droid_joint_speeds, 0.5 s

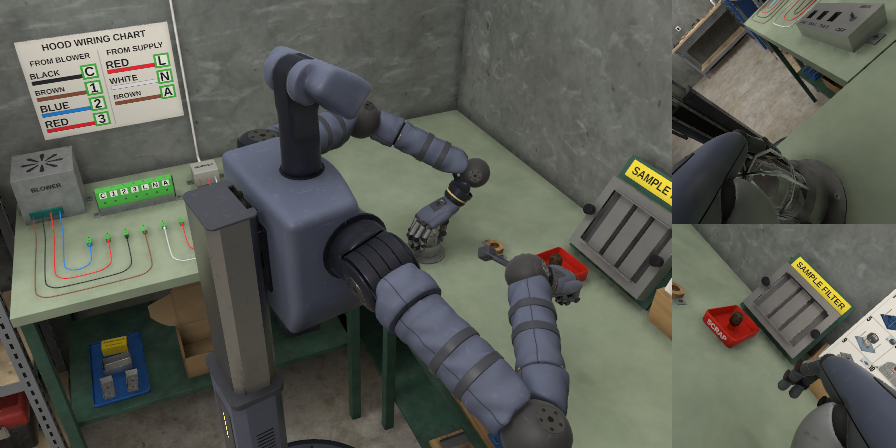R joints 16 74 -24 138 41 -62 48, 452 -262 1021, 19 4 -98, 96 20 19, 70, tips 15 4 124, 24 89 126, 6 89 125, -10 40 66, -21 39 60. L joints 85 22 -110 71 113 -99 -149, 487 170 901, 0 0 -100, 96 -27 0, 61, tips 21 -12 125, 19 -88 125, 3 -86 126, -13 -80 122, -27 -82 110. Torso joints 751. Base. Camera -384 -891 1911, 40 71 -57, 86 -51 -3

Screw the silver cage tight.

[0.00, 0.00, 0.00, 0.00, 0.00, 0.00, 0.00, 0.27, 0.000, 0.000, 0.000, 0.000, 0.000, 0.000, 0.000, 0.000, 0.000, 0.000, 0.000, 0.000, 0.000, 0.000, 0.000, -0.03, 0.04, 0.05, -0.02, 0.04, 0.02, 0.10, 0.53, -0.003, 0.000, 0.000, 0.001, 0.002, 0.000, 0.000, 0.000, 0.000, 0.000, 0.000, 0.000, 0.000, 0.000, 0.000, 0.000, 0.000, 0.000, 0.000]
